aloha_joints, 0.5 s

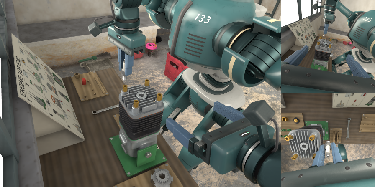R joints 110 13 -88 106 110 -90 -99, 340 21 1021, 0 0 -100, 21 -98 0, 20. L joints 133 104 -123 111 -22 84 -76, 311 305 1072, 1 -97 -26, -100 -1 0, 110. Torso joints 339. Base. Camera 563 511 1366, -39 -67 -63, -89 45 6
[2.327, 1.808, -2.152, 1.934, -0.391, 1.462, -1.328, 1.00, 1.923, 0.227, -1.545, 1.848, 1.927, -1.576, -1.728, 0.18, 0.339, 0.000, 0.000, 0.000]

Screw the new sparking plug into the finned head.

[2.327, 1.809, -2.151, 1.934, -0.391, 1.463, -1.328, 1.00, 1.924, 0.059, -1.490, 1.709, 1.928, -1.613, -2.056, 0.14, 0.339, 0.000, 0.000, 0.000]
